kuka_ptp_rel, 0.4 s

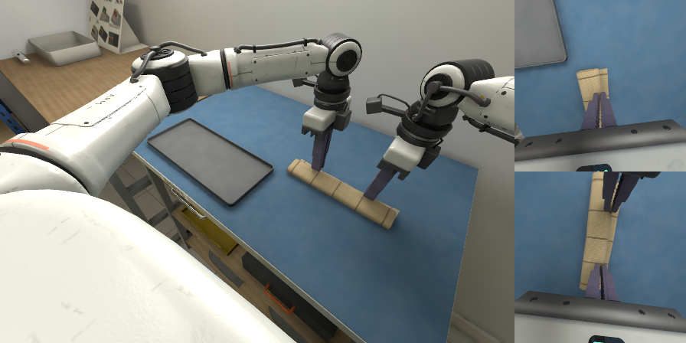R joints 96 2 -99 59 -78 82 -31, 545 23 838, 0 7 -100, 100 -7 0, 5. L joints 88 29 -84 74 90 -92 -49, 557 163 838, -1 -7 -100, 100 -7 -1, 5. Torso joints 260. Base. Camera 136 48 1230, 56 41 -72, 60 -80 0

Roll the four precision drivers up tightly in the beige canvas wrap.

R: PTP_REL {A1 1.47, A2 3.78, A3 -0.04, A4 12.16, A5 -0.44, A6 -1.28, A7 8.20}
R: GRIP(7.3)
L: PTP_REL {A1 1.48, A2 5.77, A3 -2.11, A4 11.93, A5 2.06, A6 1.12, A7 6.25}
L: GRIP(7.7)
SET_torso({t1 -5.6})
